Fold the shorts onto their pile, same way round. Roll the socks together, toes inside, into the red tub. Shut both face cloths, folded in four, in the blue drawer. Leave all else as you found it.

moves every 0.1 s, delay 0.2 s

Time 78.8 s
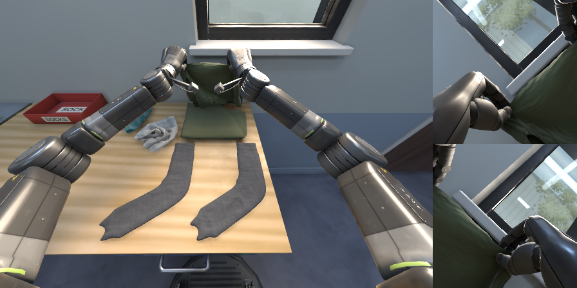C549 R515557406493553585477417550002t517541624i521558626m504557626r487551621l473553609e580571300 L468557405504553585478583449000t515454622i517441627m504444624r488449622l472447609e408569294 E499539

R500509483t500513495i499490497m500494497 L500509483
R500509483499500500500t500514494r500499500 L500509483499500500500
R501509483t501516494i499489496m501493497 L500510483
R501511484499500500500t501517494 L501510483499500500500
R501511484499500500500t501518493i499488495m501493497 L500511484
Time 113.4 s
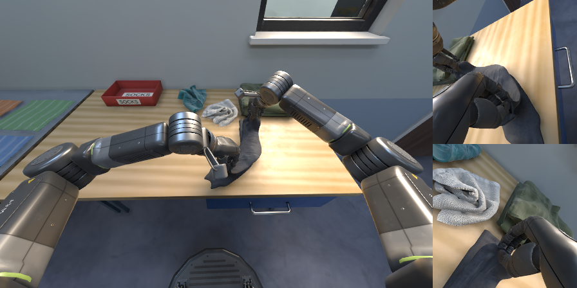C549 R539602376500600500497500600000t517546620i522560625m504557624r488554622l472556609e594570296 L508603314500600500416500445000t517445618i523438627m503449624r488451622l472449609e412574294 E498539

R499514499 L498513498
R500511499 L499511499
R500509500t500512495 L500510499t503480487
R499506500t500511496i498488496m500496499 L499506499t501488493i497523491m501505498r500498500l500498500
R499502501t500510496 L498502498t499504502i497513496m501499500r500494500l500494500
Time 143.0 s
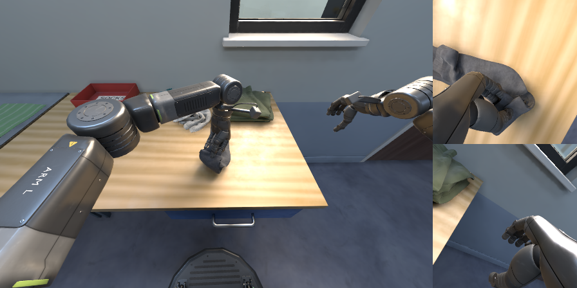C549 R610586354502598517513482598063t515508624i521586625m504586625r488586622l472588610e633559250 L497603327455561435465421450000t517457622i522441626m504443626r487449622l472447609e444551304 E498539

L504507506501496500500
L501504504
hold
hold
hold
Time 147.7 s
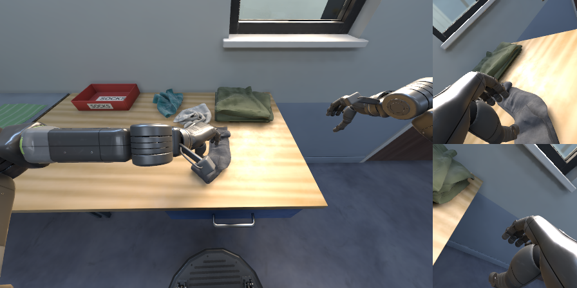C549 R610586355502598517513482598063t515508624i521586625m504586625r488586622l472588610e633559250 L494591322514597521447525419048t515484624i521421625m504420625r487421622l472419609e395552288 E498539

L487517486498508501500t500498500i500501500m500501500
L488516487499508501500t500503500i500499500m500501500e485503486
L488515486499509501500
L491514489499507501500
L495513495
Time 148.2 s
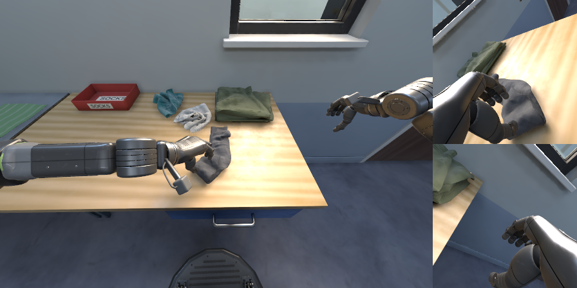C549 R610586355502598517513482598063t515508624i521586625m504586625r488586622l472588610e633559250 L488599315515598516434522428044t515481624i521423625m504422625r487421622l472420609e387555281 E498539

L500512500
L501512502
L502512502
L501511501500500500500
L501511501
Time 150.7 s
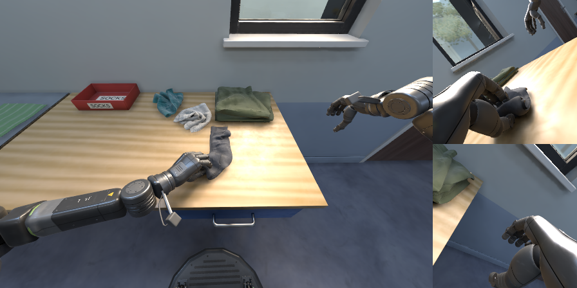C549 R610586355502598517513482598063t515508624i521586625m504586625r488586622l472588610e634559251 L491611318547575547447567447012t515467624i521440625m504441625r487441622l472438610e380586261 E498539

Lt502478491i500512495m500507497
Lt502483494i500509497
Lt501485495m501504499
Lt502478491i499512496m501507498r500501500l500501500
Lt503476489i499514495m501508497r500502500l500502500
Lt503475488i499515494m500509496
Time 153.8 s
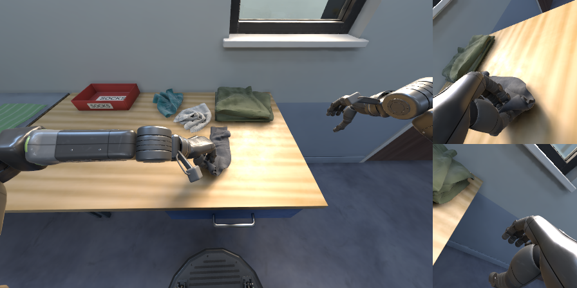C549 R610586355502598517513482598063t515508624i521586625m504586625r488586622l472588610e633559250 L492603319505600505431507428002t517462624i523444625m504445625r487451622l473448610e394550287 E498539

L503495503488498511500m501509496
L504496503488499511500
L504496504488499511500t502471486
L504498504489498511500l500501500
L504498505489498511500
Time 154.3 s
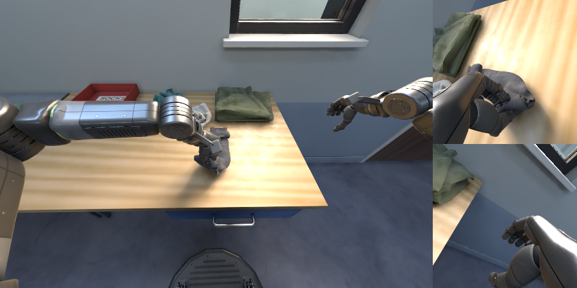C549 R610586355502598517513482598063t515508624i521586625m504586625r488586622l472588610e633559250 L493601320486598483434478428002t517462624i523445625m504445625r487451622l473448610e406543294 E498539

L504499505488498511500
L504500506487497511500e532496510
L504501506487497510500e532498509
L505501507487497510500
L506502507488496510500
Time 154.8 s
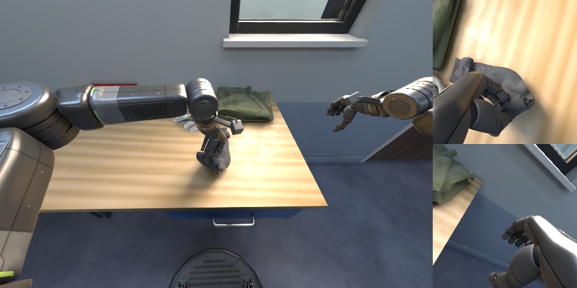C549 R610586355502598517513482598063t515508624i521586625m504586625r488586622l472588610e633559250 L495601322467586460445448434002t517462624i523445625m504446625r487451622l473449610e424540301 E498539

L506503508488496511500
L506503508488497510500
L506503508488497510500
L505503507491496507500
L504503507496495503500
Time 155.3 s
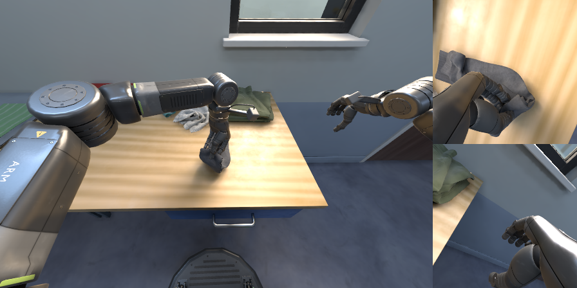C549 R610586354502598517513482598063t515508624i521586625m504586625r488586622l472588610e633559250 L498601325457569442459428444002t517462624i523445625m504446625r487451622l473449610e438542303 E498539

L503505508500494500500
L503508508501494500500
L503510508500494500500e510514500
L504510508500495500500e511515499
L502507505500496500500
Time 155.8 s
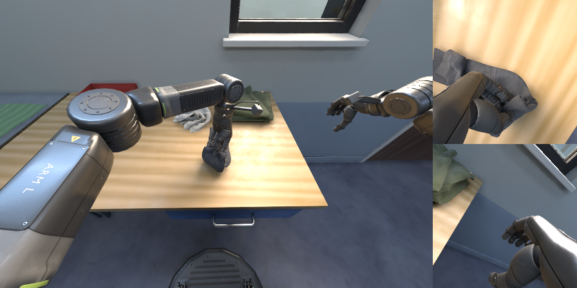C549 R610586354503598517513482598063t515508624i521586625m504586625r488586622l472588610e633559250 L500604329459562433468421447002t517462624i523445625m504446625r487451622l473449610e448546303 E498539

hold
hold
L499499499
hold
L500499499502500498500t502472487i497515494
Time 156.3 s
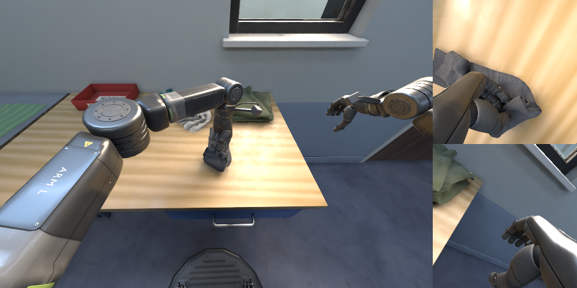C549 R610586355502598517513482598063t515508624i521586625m504586625r488586622l472588610e633559250 L502607332463561430471421446002t517462624i523445625m504446625r487451622l473449610e451550304 E498539

L500498499507500496500t501481493i497509497m500505498r500497500l499497500
L499497499512500494500t499494499i498502500m500500499r500493500l498492500
L498497498514500492500t499501500i498498500m500497500r500492500l500493500
L499497498514500492500t499504500i499496500m500495500r500492500l500494500
L500497499513500493500m500496500l501495500
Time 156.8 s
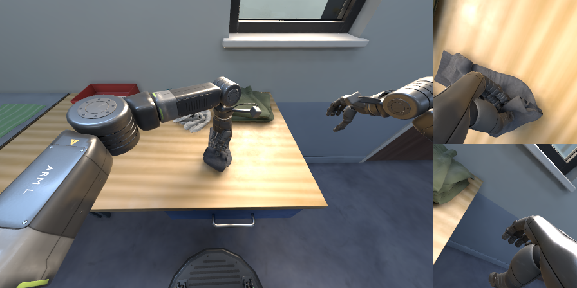C549 R609586355502598517513482598063t515508624i521586625m504586625r488586622l472588610e633559250 L502607332467571438467430437004t516463624i522444626m504444625r487446622l472444609e445549304 E498539

L500498499511500494500t499503500i500497500
L500499499511500494500t500501500i500499500
L499499499511500494500t500502500i500498500m500498500r500497500l500497500
L499499500513499493500e480495496
L499499500514499492500t500504500i500496500m500496500r500496500l500496500
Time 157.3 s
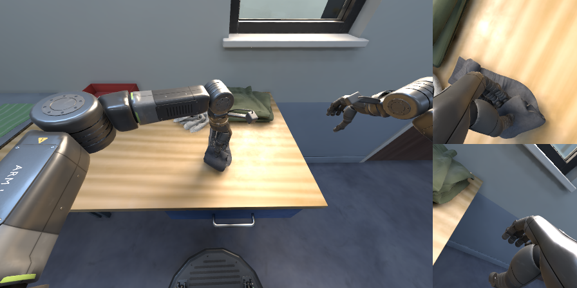C549 R610586355502598517513482598063t515508624i521586625m504586625r488586622l472588610e633559250 L503607333476586455459449424012t515467624i521440625m504440625r487440622l473438609e433546303 E498539

L499499500514500492500
L499500500513500493500t500504500i500496500m500496500r500496500l500496500
L500501500511500494500t500503500i500497500m500497500l500496500
L501501501510500495500t500504500i500496500m500496500r500496500l500496500
L501501501509500495500t500504500i500496500m500496500r500496500l500496500
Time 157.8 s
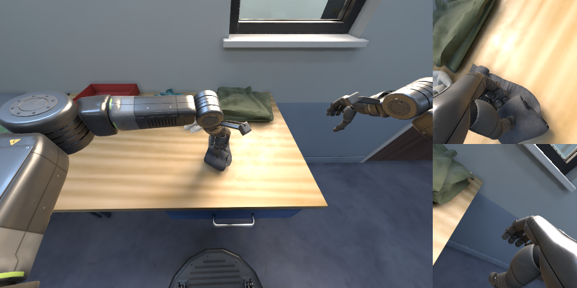C549 R610586355502598517513482598063t515508624i521586625m504586625r488586622l472588610e633559250 L503608334488597477455474415022t515472624i521435625m504435625r487435622l473433610e423545301 E498539

L500501501508500495500t500504500i500496500r500496500l500496500
L500501501507500496500t500505500i500496500m500496500r500496500l500496500
L500501502506500497500t501505500i500496500m500496500r500496500l500496500
L500502502506500497500t501506500i500495500m500495500r500495500l500496500
L500502501505500497500t501505500i500497500e497501499
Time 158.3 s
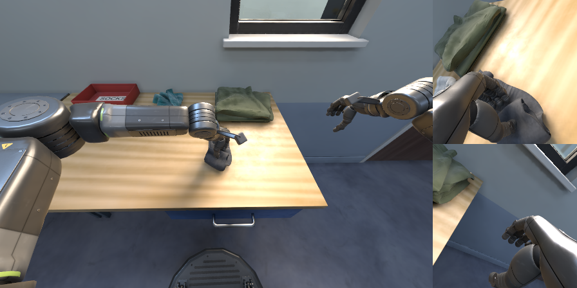C549 R610586355502598517513482598063t515508624i521586625m504586625r488586622l472588610e633559250 L504609336495600491454490412034t515478624i521429625m504429625r487429622l473427610e418547300 E498539

Lt500503500
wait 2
Lt500499500
hold
Lt500498500
hold
L500497499
L500494499t500498501
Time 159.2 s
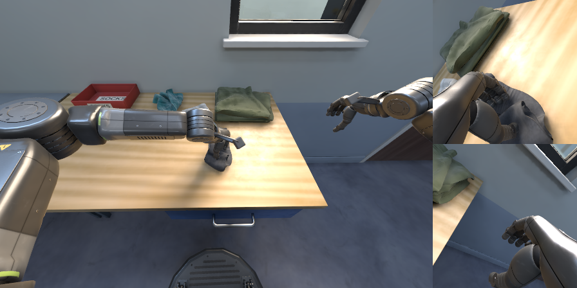C549 R610586355502598517513482598063t515508624i521586625m504586625r488586622l472588610e633559250 L505610337498600496453496412042t515483624i521426625m504425625r487424622l473423610e417548299 E498539

L499491500
L499490499t500498500
L499489499t500498500
L499489499t500499500
L499489500
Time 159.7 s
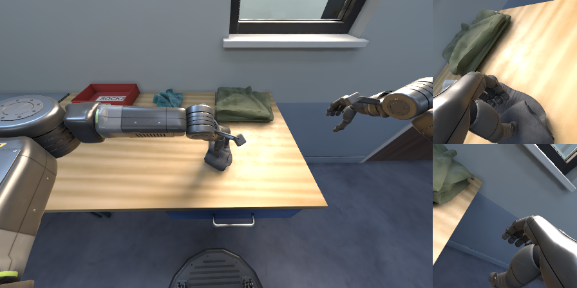C549 R610586355502598517513482598063t515508624i521586625m504586625r488586622l472588610e633559250 L505607336498600496453496412040t515481625i521426625m504425625r487424622l473423610e417546299 E498539

L499490499t500501500
L499492499
hold
hold
hold
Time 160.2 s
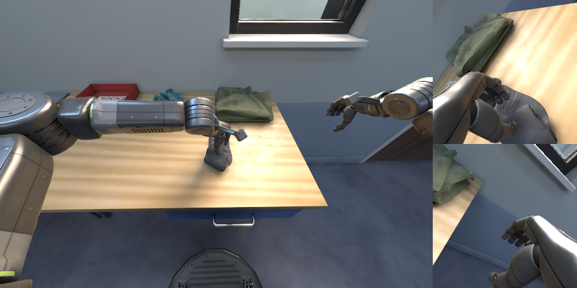C549 R610586355502598517513482598063t515508624i521586625m504586625r488586622l472588610e633559250 L505603337498600497453496412040t515481625i521426625m504425625r487424622l473423610e416544299 E498539

hold
L499497497499501501500t500501500i500499500m500499500l500498500
L499496495498502501500t500507500i500493500m500493500r501494500l500493500
L500496494497503502500t500512500i500488500m500488500r501488500l500488500
L499497493497503502500t500516500i500484500m500484500r500484500l500486498
L500497493497502502500t500518500i500482500m500483500r500483500l500486496
L499497494497502502500t500518499i500483500m500482500r500484500l500487494
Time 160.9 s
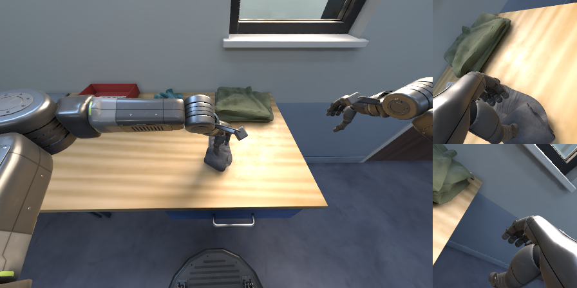C549 R610586355502598517513482598063t515508624i521586625m504586625r488586622l472588610e633559250 L505602335497600494451493413052t515487625i521420625m504419625r488419622l472416610e417543299 E498539

L499497495497502502500t500515498i500488499m500485500r500485500
L499497495497503502500i500492498l499493496
L499498495497503502500i500497499l499494497
L499498495497503501500
L499498495497502501500
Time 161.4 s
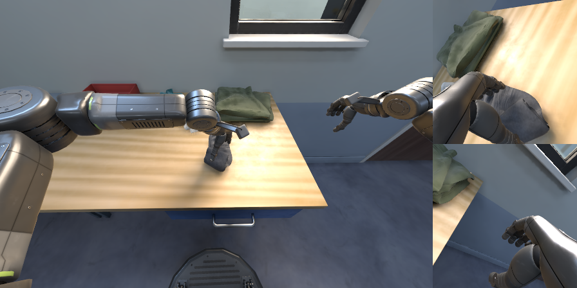C549 R610586355502598517513482598063t515508624i521586625m504586625r488586622l472588610e633559250 L504601332492599489448487416096t515511623i521399626m504395626r487394622l473401605e418542299 E498539

L498499495497502502500
L498499496497502502500
L499499496497503502500
L499499496497503502500
L498500496497502502500
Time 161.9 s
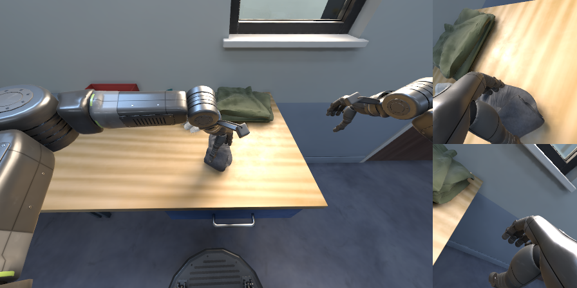C549 R610586355502598517513482598063t515508624i521586625m504586625r488586622l472588610e633559250 L504600330489598484445480419096t515512623i521394624m504394625r487393622l472396602e418542299 E498539

L498504497
L498509497e501502501
L497512496
L497511496
L495506495
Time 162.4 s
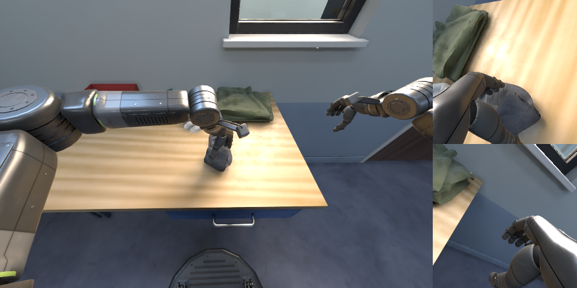C549 R610586355502598517513482598063t515508624i521586625m504586625r488586622l472588610e633559250 L503602329486597480443476421096t515512623i521394624m504394625r487393622l472396602e419542300 E498539

L494502493
L493499491
L492499489
L491498487
L490498487
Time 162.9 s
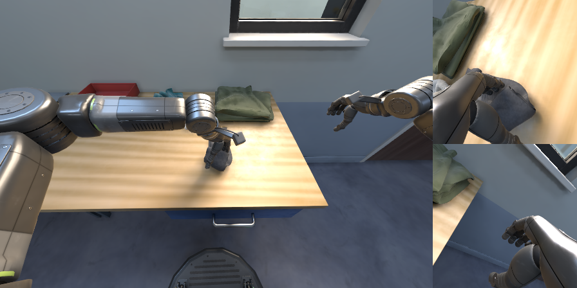C549 R610586354502598517513482598063t515508624i521586625m504586625r488586622l472588610e633559250 L501605326486597481443476421096t515512623i521394624m504394625r487393622l472396602e417543299 E498539

L491498487
L491499488
L492498489
L492496491
L493493491
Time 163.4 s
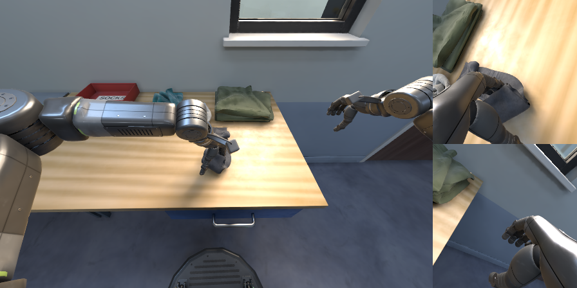C549 R610586354502598517513482598063t515508624i521586625m504586625r488586622l472588610e633559250 L497605320486597481443476421096t515512623i521394624m504393625r487393622l472396602e412543297 E498539

L494492491
L494491491
L494492491e494492496
L493492491
L493493491
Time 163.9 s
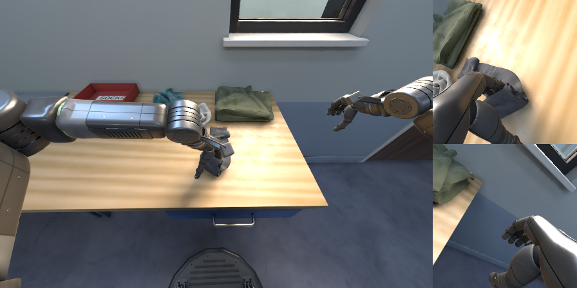C549 R610586354502598517513482598063t515508624i521586625m504586625r488586622l472588610e633559250 L494602316486597481443476421096t515512623i521394624m504393625r487393622l472396602e408541295 E498539

L492495491
L492496490
L492496489
L492497489
L493497489
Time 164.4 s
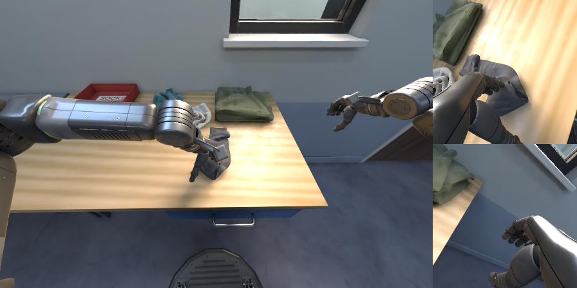C549 R610586355502598517513482598063t515508624i521586625m504586625r488586622l472588610e633559250 L491600311486597481443476421096t515512623i521394624m504393625r487393622l472396602e404539293 E498539

L493498490
L492499489
L492500489
L492501489
L492502490
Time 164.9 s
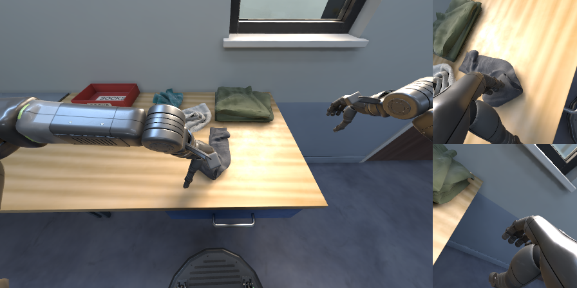C549 R610586355502598517513482598063t515508624i521586625m504586625r488586622l472588610e633559250 L487599306486597481443476421096t515512623i521394624m504393625r487393622l472396602e400539290 E498539

L493502491
L495500494
L497496497
L499490498
L499481498
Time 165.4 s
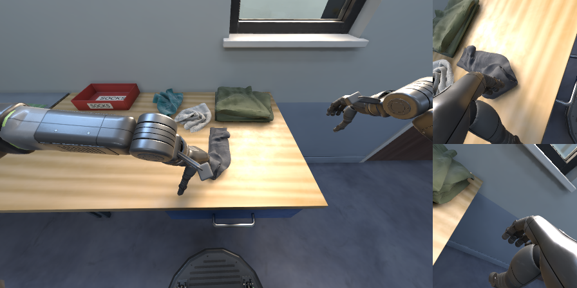C549 R610586355502598517513482598063t515508624i521586625m504586625r488586622l472588610e633559250 L484600302486597481443476421096t515512623i521394624m504393625r487393622l472396602e397539288 E498539

L499473499e501483496
L499466499
L500465499
L499476499
L499490499
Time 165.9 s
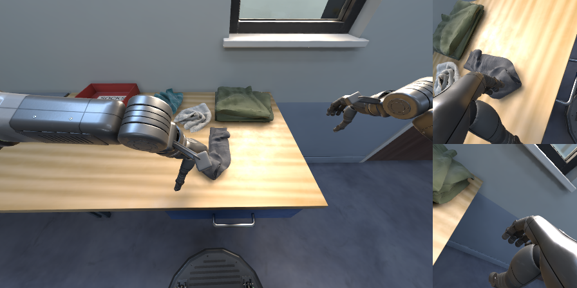C549 R610586355502598517513482598063t515508624i521586625m504586625r488586622l472588610e633559250 L484588302486597481443476421096t515512623i521394624m504393625r487393622l472396602e397531286 E498539

hold
hold
hold
L503503506499500501500t500495501i500505501m500506500r500505500l500504502
L506506512497500502500t500489501i500511501m500511500r500511500l501508504
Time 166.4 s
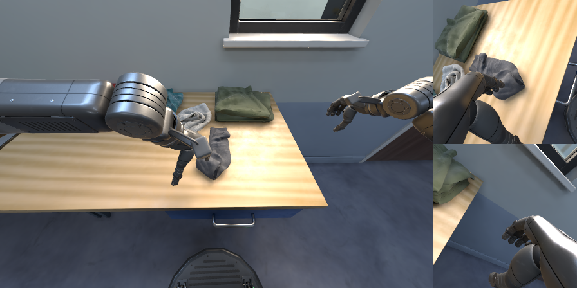C549 R610586355502598517513482598063t515508624i521586625m504586625r488586622l472588610e633559250 L484584302486597480443476421096t515512623i521394624m504393625r487393622l472396602e397530286 E498539

L508507516496500503500t500487501i500512501m500512500r500511500l500508504
L508506516496500503500t500487500i500512500m500512500r500510499
L508506515496500503500t500487500i500511500m500512500r500511500l500506503
L508507514496500503500t500488500i500511500m500512500r500511500l500509503
L508507515497500503500t500493500i500504500m500505500r500510500l501511502
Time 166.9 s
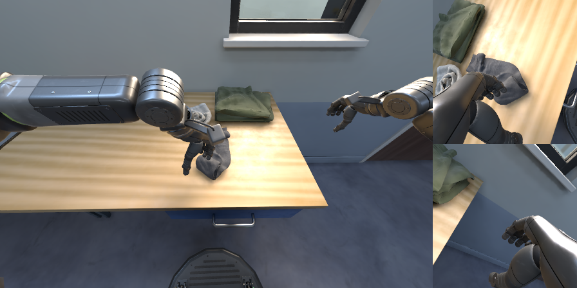C549 R610586355502598517513482598063t515508624i521586625m504586625r488586622l472588610e633559250 L487587308482595475444469423073t515497624i521410626m504408625r487407622l472404607e403532290 E498539

L508507516497500502500t500496500i500504500m500505500r500505500
L508506516496500502500t500496500m500501500r500503500l500505500e516501508
L508507515496500503500t501488499i500506499m500503499
L508506515497500503500t500498500i500501500m500501500
L508507515497500502500t500502500m500501500r500501500
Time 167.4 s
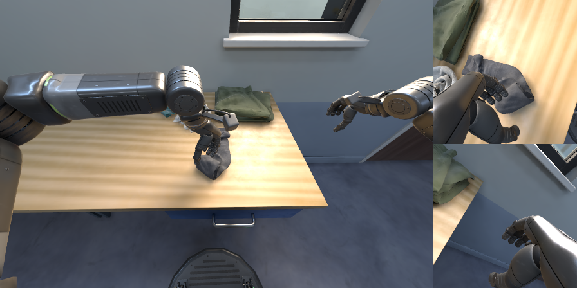C549 R610586355502598517513482598063t515508624i521586625m504586625r488586622l472588610e633559250 L492591316477592468446460426053t515486624i521419626m504418625r488418622l473417609e411533295 E498539

L507506515497500502500
L507507516496500503500m500501500
L508507516496500503500
L508506514497500503500
L505503508
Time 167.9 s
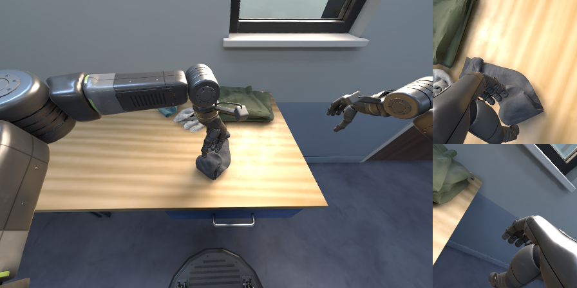C549 R610586355503598517513482598063t515508624i521586625m504586625r488586622l472588610e633559250 L496594325472588462448453429052t515486624i521419626m504419625r488419622l472417609e421536299 E498539

hold
hold
hold
L498505498499501500500t500495500i500505500m500505500r500505500l500505500
L498511497498503501500
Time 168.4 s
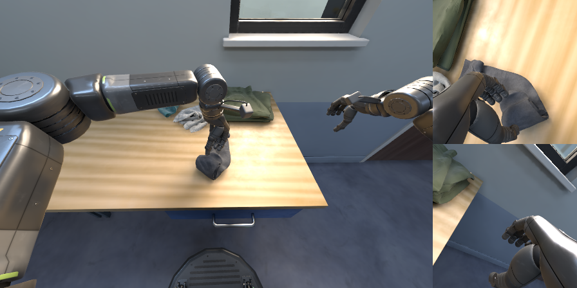C549 R610586354502598517513482598063t515508624i521586625m504586625r488586622l472588610e633559250 L498596328471587460449450430052t515486624i521419626m504420625r488419622l472417609e426537301 E498539

L497514496497504502500i500505500m500505500r500505500
L497513495497503502500t500493499i500504499m500502499
L497513495497503502500t500499500i500501500m500501500
L497513495498503502500t500496500i500504500m500502500r500503500l500503500
L498508497498502502500t500501501i500501501l500502500
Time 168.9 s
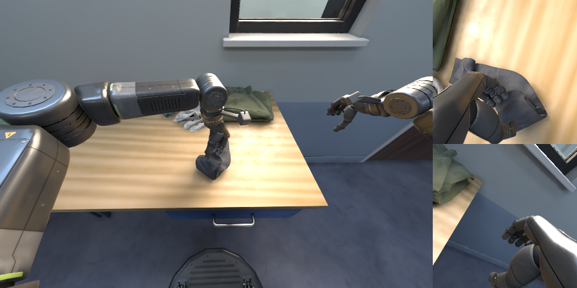C549 R610586354502598517513482598063t515508624i521586625m504586625r488586622l472588610e633559250 L497602326467584458448446434039t515479624i521426625m504425625r488425622l472422609e426540301 E498539

L498504497t500497500i500502500m500501500r500505500l500506500
L498501498499500501500t501487497i500507498m500504499r500506500l500506500
L498501498499500501500t500496500i500506500m500504500l500504500
L499500498498500502500t500498500m500504500l500503500
L499500498497500502500t499501502i500502501m500504501r500504500l500504500
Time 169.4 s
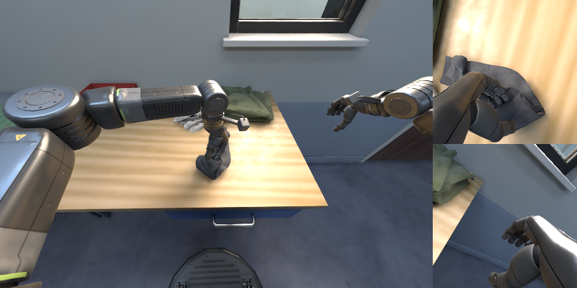C549 R610586354502598517513482598063t515508624i521586625m504586625r488586622l472588610e633559250 L496605325463582456448442437025t516471623i521432625m504429625r488432622l472429609e428543302 E498539

L498501498497500502500t500498501i500503500m500504501e507498501
L498501498497500502500t500497500i500506499m500505500r500505500l500505500
L498500498497500503500t500495500i500505500m500506500l500504500
L499501498496500504500t500493498i500504499m500502499r500505500l500505500
L499502498495500504500t501484495i500507497m500504498r500504500l500505500
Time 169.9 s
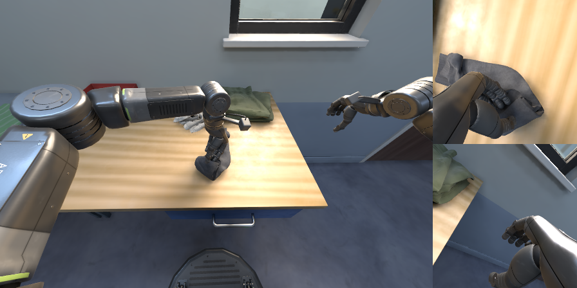C549 R610586355502598517513482598063t515508624i521586625m504586625r488586622l472588610e633559250 L495606324460578452450438440020t515471624i521437625m504435625r488437622l472434609e430543302 E498539

L498502498494500505500t500498500i500504500m500504500r500505500l500504500
L498502499493500506500t500501502i500501501l500504500
L499501499492500507500t499504503i500500502m500503501
Lt500500501m500501500r500501500
L499500498498500502500t501488496i500507498m500504499r500505500l500504500
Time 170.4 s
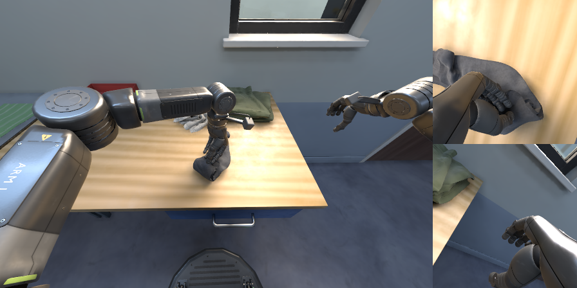C549 R610586355502598517513482598063t515508624i521586625m504586625r488586622l472588610e633559250 L495607324453569444456427447008t515464624i521442625m504441625r488443622l472441609e436544303 E498539

Lt500498500i500502500m500502500r500500499l501500500
L499499499t500494498i500503499r500504500l500504500
Lt499503502i500500501m500501501r500503500
Lt500498501i500504500m500505500r500504500l500505500
Lr500506500l500506500
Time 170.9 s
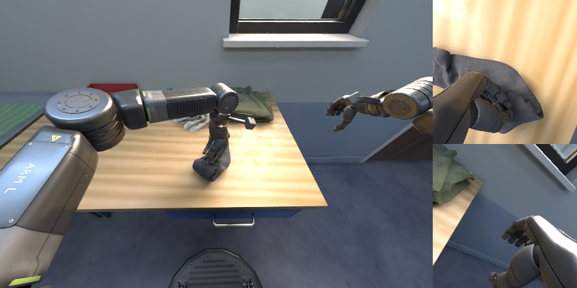C549 R610586355502598517513482598063t515508624i521586625m504586625r488586622l472588610e633559250 L495607324451565442458424450000t515459623i521446625m504444625r488446622l472444609e439545303 E498539

Lt500496501i500505500m500506500
Lt500494500i500505499m500505500
Lt500494499i500506498m500505500
Lt501485495i499509497m501505498
Lt503472489i498515494m501508496
